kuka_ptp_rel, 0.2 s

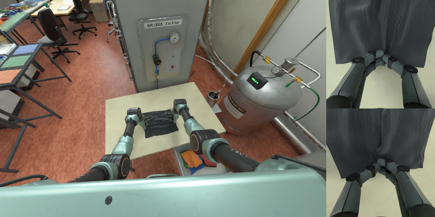R joints 32 -10 39 -1 -67 -5, 573 -102 799, 8 13 -99, 98 17 10, 0, tips 0 -8 145, 12 1 147, -12 1 146. L joints 18 -10 62 0 -71 12, 535 114 799, 14 -16 -98, -98 -17 -12, 0, tips 0 13 146, 12 -1 147, -12 -1 146. Torso joints 856. Base. Head -3 55. Camera 125 -4 1606, 57 -3 -82, -5 -100 0

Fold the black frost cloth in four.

R: PTP_REL {A1 -0.05, A2 0.00, A3 0.10, A4 -0.01, A5 -0.04, A6 -0.01}
L: PTP_REL {A1 -0.04, A2 -0.01, A3 0.06, A4 -0.01, A5 -0.01, A6 0.00}
L: SET_thumb({thumb_x 0.0, thumb_y -6.2, thumb_z -4.6})
L: SET_index({index_x 0.0, index_y 3.9, index_z -3.4})
L: SET_middle({middle_x 0.0, middle_y 4.5, middle_z -2.5})
